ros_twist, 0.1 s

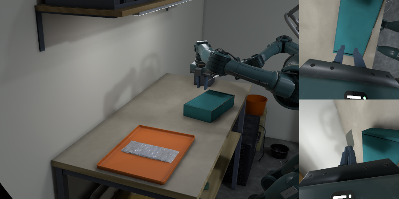R 509 -128 174, 88 6 -47, -47 -4 -88, 0. L 517 82 160, 2 -17 -98, -100 0 -2, 29. Base. Camera -231 1622 738, 53 -77 -36, -82 -57 1

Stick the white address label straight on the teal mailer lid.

right_twist: {linear: {x: -0.081, y: 0.220, z: -0.042}, angular: {x: 0.02, y: -0.08, z: -0.10}}
right_gripper: {position: 0.000}
left_twist: {linear: {x: 0.000, y: 0.000, z: 0.000}, angular: {x: 0.00, y: 0.00, z: 0.00}}
left_gripper: {position: 0.029}
cmd_vel: {linear: {x: 0.000, y: 0.000}, angular: {z: 0.00}}
